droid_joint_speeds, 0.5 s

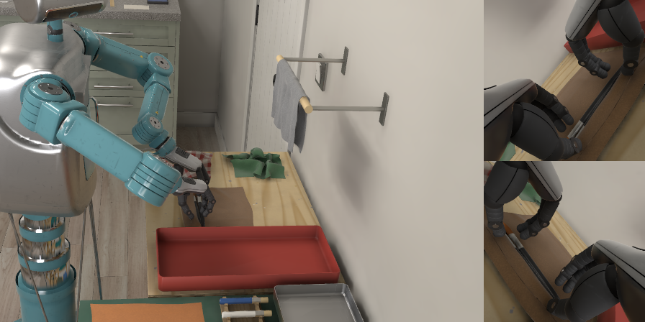R joints 80 39 -116 125 3 -66 98, 427 -96 33, 19 7 -98, 93 32 20, 20, tips 15 29 124, 21 64 125, 4 65 126. L joints 72 25 -107 119 7 -77 94, 425 19 33, 20 -6 -98, -93 29 -21, 20, tips 15 -29 124, 21 -64 125, 4 -64 125. Torso joints 321. Base. Camera 262 -1662 1019, 15 87 -46, 99 -14 8

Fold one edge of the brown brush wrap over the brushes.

[-0.03, -0.01, 0.00, -0.03, -0.03, 0.02, 0.01, 0.79, 0.000, 0.000, 0.000, 0.000, 0.000, 0.000, 0.000, 0.000, 0.000, -0.03, 0.00, -0.01, -0.03, -0.03, 0.02, 0.01, 0.79, 0.000, 0.000, 0.000, 0.000, 0.000, 0.000, 0.000, 0.000, 0.000, 0.000, 0.000, 0.000, 0.000]
